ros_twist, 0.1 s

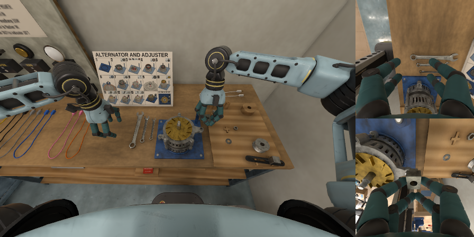R 405 -120 174, -34 0 -94, 0 -100 0, 21, tips 18 -20 130, 19 17 131, -19 6 130, -19 -4 130. L 379 259 163, 0 0 -100, 100 0 0, 55, tips 19 35 132, 19 -36 131, -19 -35 131, -19 35 131. Base. Head 0 54. Camera 126 1 575, 58 0 -81, 0 -100 0

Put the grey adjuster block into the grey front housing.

right_twist: {linear: {x: -0.018, y: 0.015, z: -0.035}, angular: {x: 0.00, y: 0.00, z: 0.00}}
right_gripper: {position: 0.006}
right_thumb: {thumb_x: 0.000, thumb_y: 0.000, thumb_z: 0.000}
right_index: {index_x: 0.000, index_y: 0.000, index_z: 0.000}
right_middle: {middle_x: 0.000, middle_y: 0.000, middle_z: 0.000}
right_ring: {ring_x: 0.000, ring_y: 0.000, ring_z: 0.000}
left_twist: {linear: {x: 0.000, y: 0.000, z: 0.000}, angular: {x: 0.00, y: 0.00, z: 0.00}}
left_gripper: {position: 0.055}
left_thumb: {thumb_x: 0.000, thumb_y: 0.000, thumb_z: 0.000}
left_index: {index_x: 0.000, index_y: 0.000, index_z: 0.000}
left_middle: {middle_x: 0.000, middle_y: 0.000, middle_z: 0.000}
left_ring: {ring_x: 0.000, ring_y: 0.000, ring_z: 0.000}
cmd_vel: {linear: {x: 0.000, y: 0.000}, angular: {z: 0.00}}
head: {pan: 0.00, tilt: 0.00}
